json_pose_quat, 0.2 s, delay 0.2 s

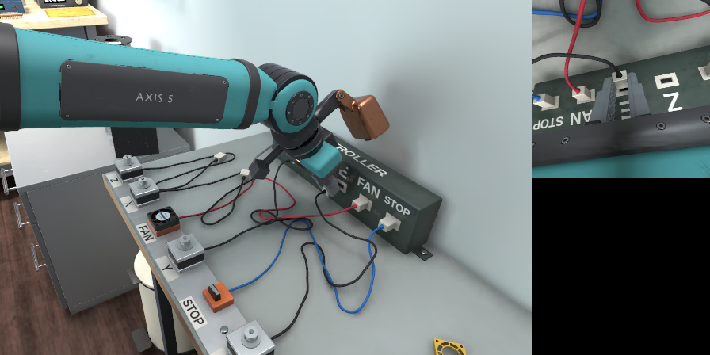R 714 -235 58, 51 -20 -84, 36 93 0, 17. Camera 172 -453 439, 70 46 -55, 57 -82 5
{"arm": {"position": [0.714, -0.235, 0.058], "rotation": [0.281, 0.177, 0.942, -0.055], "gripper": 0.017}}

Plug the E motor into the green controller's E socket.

{"arm": {"position": [0.721, -0.238, 0.059], "rotation": [0.274, 0.178, 0.944, -0.049], "gripper": 0.000}}
